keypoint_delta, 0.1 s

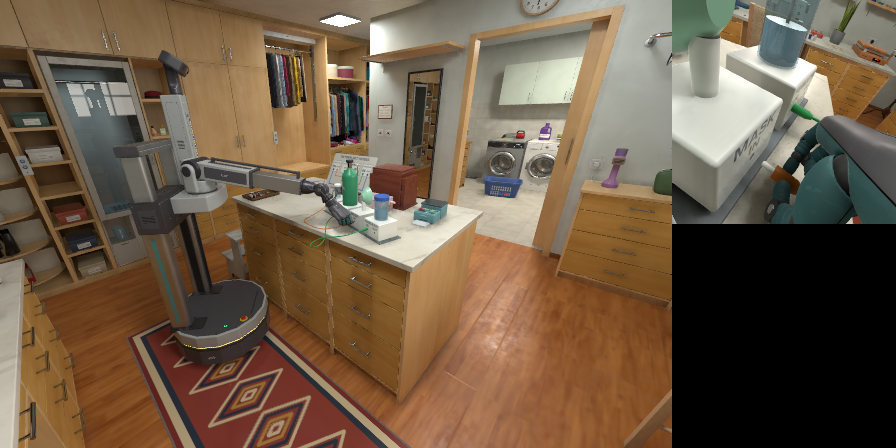R 45 564 1327, 26 94 21, 60 1 -80, 0, tips 19 37 104, 18 60 105, 7 32 69, -8 29 64, -17 31 56. Base. Camera 1475, -1 39 92, 100 3 0

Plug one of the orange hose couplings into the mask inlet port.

R500500500501500500501500500t501512490i502489495m500500500r500500498l501500501 B500500500
